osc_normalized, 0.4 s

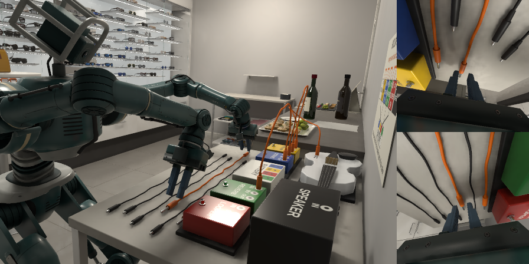R 473 -84 860, -9 -49 -87, 98 -19 0, 21. L 570 456 860, 9 49 -87, -98 18 0, 21. Base. Camera 734 -720 1179, -30 93 -22, 95 32 4

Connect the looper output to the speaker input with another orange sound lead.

[-0.010, -0.004, -0.127, 0.000, 0.000, 0.000, 0.62, 0.011, -0.016, -0.126, -0.001, -0.001, -0.008, 0.62, 0.000, 0.000, 0.000]
